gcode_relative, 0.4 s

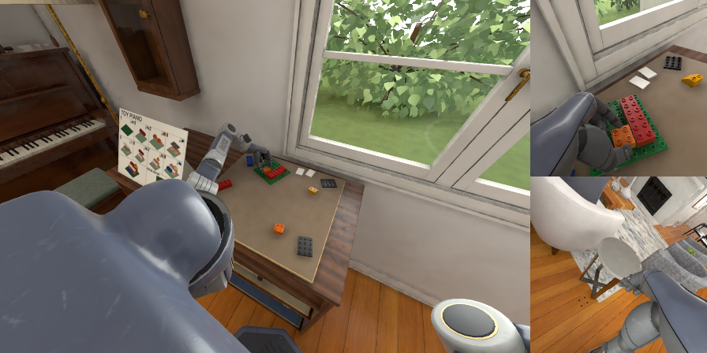R 365 -417 1015, 2 -1 -100, -65 -76 -1, 96, tips 15 -12 123, 21 106 124, 4 106 125, -13 107 122, -28 104 102. L 514 534 825, -2 -48 -87, -100 5 0, 14, tips 16 -27 124, 16 -67 125, 7 -45 63, -10 -42 56, -22 -42 51. Base. Head 48 43. Camera 89 64 1370, 49 54 -68, 75 -67 0

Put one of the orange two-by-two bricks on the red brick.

T2 G91 G1 X-1.3 Y-3.2 Z-3.9 A0.1 B0.2 C0.2 S0.5
